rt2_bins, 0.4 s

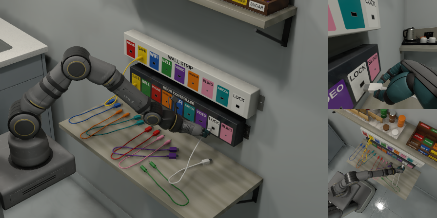R 557 -359 140, 79 -1 -61, 4 -100 6, 2, tips 10 29 104, 14 51 105, 6 37 53. Base. Camera -531 -1205 1139, 60 58 -55, 71 -70 3

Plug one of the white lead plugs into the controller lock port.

0 134 128 127 128 128 128 255 128 128 128 128 128 128 128 128 128 128 128 128
